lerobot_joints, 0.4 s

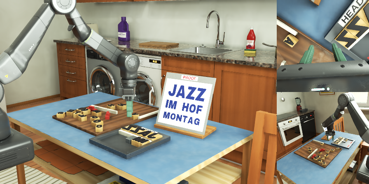R joints 13 51 75 0 53 36, 599 -189 72, 0 0 -100, -75 -66 0, 50. Torso joints 462. Base. Camera -381 -1232 530, 68 69 -25, 71 -71 -1
{"j1.pos": 12.6, "j2.pos": 51.3, "j3.pos": 75.0, "j4.pos": -0.3, "j5.pos": 53.5, "j6.pos": 36.0, "grip.pos": 46, "t1.pos": 461.8, "forward.pos": 0.0, "left.pos": 0.0, "turn_left.pos": 0.0}

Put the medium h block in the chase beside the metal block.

{"j1.pos": 4.0, "j2.pos": 54.7, "j3.pos": 67.8, "j4.pos": 0.2, "j5.pos": 57.3, "j6.pos": 27.3, "grip.pos": 46, "t1.pos": 461.8, "forward.pos": -0.2, "left.pos": -0.2, "turn_left.pos": 0.0}
